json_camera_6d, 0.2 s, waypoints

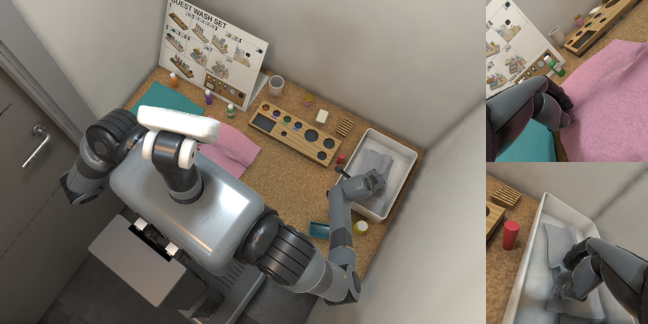R 434 84 1447, 0 37 93, 84 -50 20, 50, tips 17 14 124, 27 80 125, 6 80 125, -16 80 121. L -152 -96 1526, -1 36 93, -62 73 -29, 8, tips 17 -35 123, 24 -58 124, 6 -61 124, -13 -55 121. Base. Camera 1408, 0 -36 -93
{"right": {"position": [0.434, 0.084, 1.447], "rotation": [-0.541, -0.783, 0.307, 0.841, -0.503, 0.200], "gripper": 0.050, "thumb": [0.017, 0.014, 0.124], "index": [0.027, 0.080, 0.125], "middle": [0.006, 0.080, 0.125], "ring": [-0.016, 0.080, 0.121]}, "left": {"position": [-0.152, -0.096, 1.526], "rotation": [0.787, 0.577, -0.219, -0.617, 0.733, -0.288], "gripper": 0.008, "thumb": [0.017, -0.035, 0.123], "index": [0.024, -0.058, 0.124], "middle": [0.006, -0.061, 0.124], "ring": [-0.013, -0.055, 0.121]}, "base": [0.000, 0.000, 0.000]}

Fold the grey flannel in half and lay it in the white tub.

{"right": {"position": [0.434, 0.084, 1.450], "rotation": [-0.541, -0.783, 0.307, 0.841, -0.502, 0.201], "gripper": 0.050, "thumb": [0.017, 0.014, 0.124], "index": [0.026, 0.080, 0.125], "middle": [0.006, 0.080, 0.125], "ring": [-0.016, 0.081, 0.121]}, "left": {"position": [-0.153, -0.094, 1.529], "rotation": [0.788, 0.575, -0.220, -0.616, 0.732, -0.293], "gripper": 0.010, "thumb": [0.017, -0.034, 0.123], "index": [0.025, -0.059, 0.124], "middle": [0.006, -0.060, 0.124], "ring": [-0.014, -0.055, 0.121]}, "base": [0.000, 0.000, 0.000]}
